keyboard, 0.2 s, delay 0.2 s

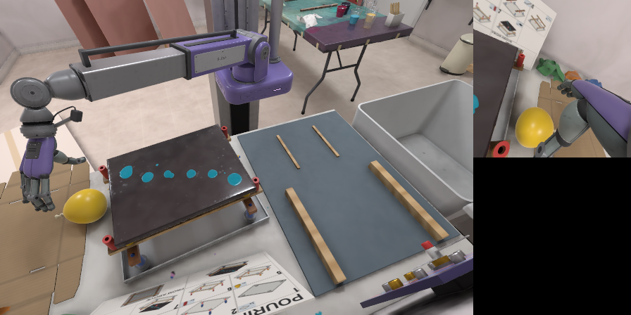R -456 478 324, 6 100 1, -9 1 -100, 93, tips 15 -28 112, 21 121 107, 4 123 111, -13 123 108, -30 117 86. Base. Camera 639, -2 76 64, 100 3 0

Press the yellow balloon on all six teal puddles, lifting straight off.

> a1 f6 s1
